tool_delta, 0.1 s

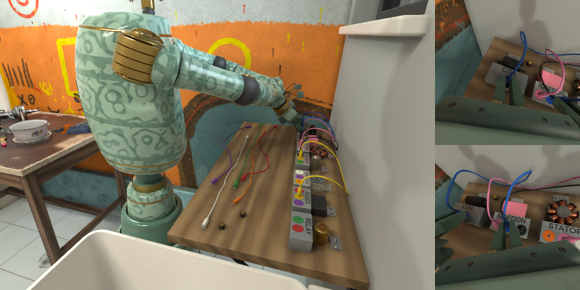R 353 374 1019, 66 74 9, 13 0 -99, 10. L 388 374 1134, 66 75 -9, -14 0 -99, 9. Base. Camera 433, 0 40 92, 100 0 0

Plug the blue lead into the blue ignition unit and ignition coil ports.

R500499503500500500490 L489500512500496500491 B500500500
